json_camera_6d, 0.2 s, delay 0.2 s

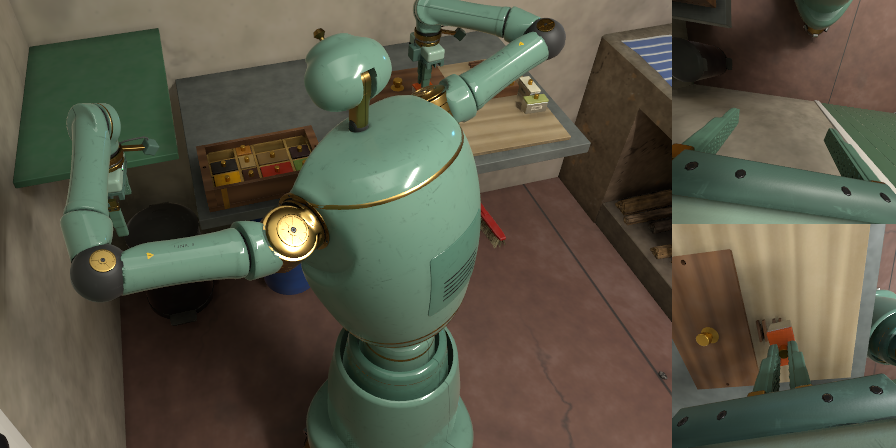R 235 -384 1712, 2 69 73, 35 68 -65, 12. L -427 -30 1283, 2 70 72, 18 70 -69, 110. Base. Camera 1124, -2 -69 -72
{"right": {"position": [0.235, -0.384, 1.712], "rotation": [0.936, -0.271, 0.227, 0.353, 0.676, -0.647], "gripper": 0.012}, "left": {"position": [-0.427, -0.030, 1.283], "rotation": [0.983, -0.142, 0.115, 0.182, 0.703, -0.688], "gripper": 0.110}, "base": [0.000, 0.000, 0.000]}

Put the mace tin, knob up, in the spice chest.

{"right": {"position": [0.138, -0.357, 1.688], "rotation": [0.944, -0.249, 0.217, 0.330, 0.680, -0.655], "gripper": 0.000}, "left": {"position": [-0.427, -0.030, 1.283], "rotation": [0.983, -0.142, 0.114, 0.182, 0.704, -0.687], "gripper": 0.110}, "base": [0.000, 0.000, 0.000]}
